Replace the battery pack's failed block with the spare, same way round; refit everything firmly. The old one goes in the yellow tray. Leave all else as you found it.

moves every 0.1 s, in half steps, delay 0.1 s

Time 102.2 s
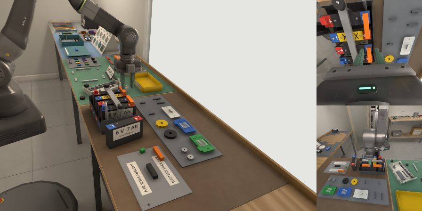C529 R471612484500600499590500544032e402494471

R463510564
R478508533
hold
hold
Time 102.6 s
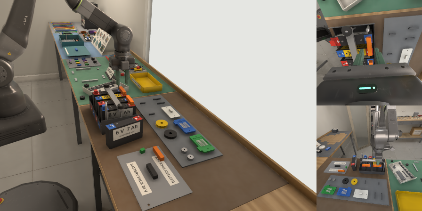C529 R464613495500600499590500545032e398493477

R499498498
hold
hold
R500526500
R500550500
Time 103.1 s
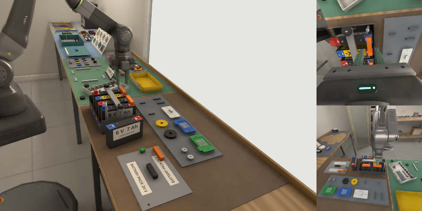C529 R465613495500600500590500545032e398493477

R500550500
R497532499
R497516499
hold
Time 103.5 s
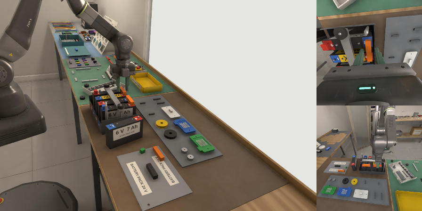C529 R465623495500600500590500545032e403497480

hold
R497498499500500500468
hold
hold
hold
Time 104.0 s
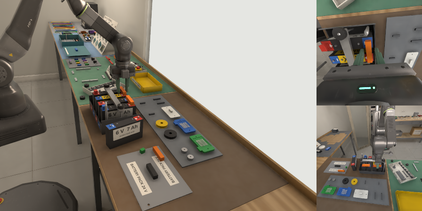C529 R465624495500600500590500545022e403497480

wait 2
R498496501
R498490501
R498482501
R497476499
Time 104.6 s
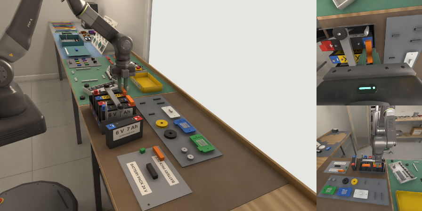C529 R465622495500600500590500545015e403497480

R497478499
R497470499
R498462501
R498472501
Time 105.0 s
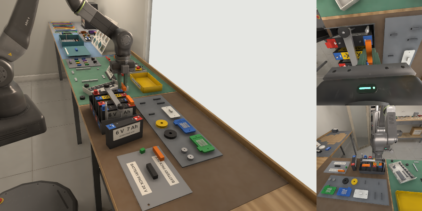C529 R465617495500600500590500545015e400495478

R497488499
hold
hold
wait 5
R510488473
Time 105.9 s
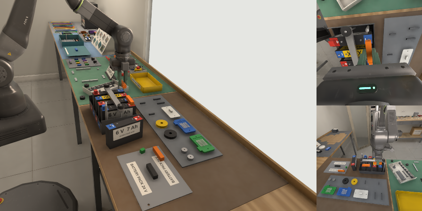C529 R465614495500600500590500545015e399494477

R525478445500502500500
R543480415502504499500
R553492397500506500500
R558500387500508500500
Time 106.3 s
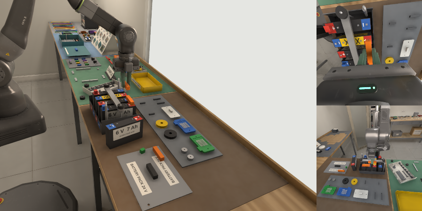C529 R472611482500600501590500543015e400493472

R558502387499508498500
R557502388497506499500
R557502388497506499500
R557502388499508498500
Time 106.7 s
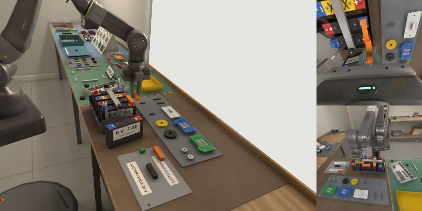C529 R485612458500600500593500538015e410497462

R557502388500508500500
R558502387500508500500
R558502387497508499500
R557502388497510499500
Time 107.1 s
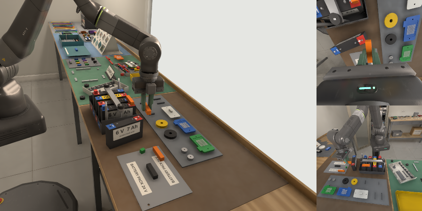C529 R498613433500600501595500532015e420504451

R555506390499508498500
R555516390500508500500
R554528393500508500500
R551552402499508498500
